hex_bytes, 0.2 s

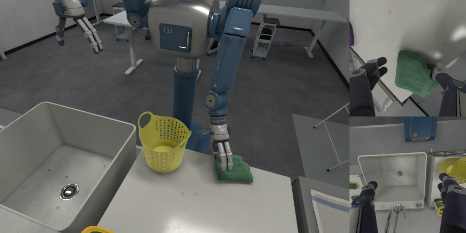R -315 258 651, 0 100 0, 95 0 -31, 126, tips 0 -75 146, 12 74 147, -12 74 147. L 196 598 435, 14 84 -52, -8 53 84, 88, tips 0 53 146, 12 -52 147, -12 -52 147. Camera 650, 2 66 75, 100 -4 0

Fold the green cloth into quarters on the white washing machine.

8008008008008008000008008008008008008008008008007CA7EA8108007CC7FF4C6800800800800800800800800800
